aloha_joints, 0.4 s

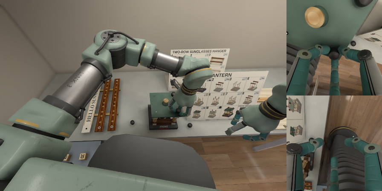R joints 102 78 -101 136 -122 109 30, 319 -352 999, -1 0 -100, -99 13 1, 53, tips 0 -35 147, 30 17 147, -30 17 147. L joints 98 -6 -101 93 -111 94 42, 400 -127 976, 0 0 -100, 89 -45 0, 21, tips 0 18 146, 16 -10 146, -17 -8 146. Torso joints 400. Base. Head 8 50. Camera 102 7 1430, 63 9 -77, 14 -99 0
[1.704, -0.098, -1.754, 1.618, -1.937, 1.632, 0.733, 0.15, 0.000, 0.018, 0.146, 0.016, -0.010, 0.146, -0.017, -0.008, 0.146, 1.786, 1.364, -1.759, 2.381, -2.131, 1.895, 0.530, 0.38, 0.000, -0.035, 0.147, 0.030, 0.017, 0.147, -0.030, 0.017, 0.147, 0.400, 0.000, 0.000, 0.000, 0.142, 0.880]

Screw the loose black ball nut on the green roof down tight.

[1.771, -0.110, -1.830, 1.622, -1.825, 1.525, -0.308, 0.04, 0.000, 0.006, 0.140, 0.004, 0.000, 0.139, -0.001, -0.001, 0.138, 1.786, 1.363, -1.759, 2.381, -2.131, 1.895, 0.531, 0.38, 0.000, -0.035, 0.146, 0.030, 0.018, 0.147, -0.030, 0.018, 0.147, 0.400, 0.000, 0.000, 0.000, 0.142, 0.880]
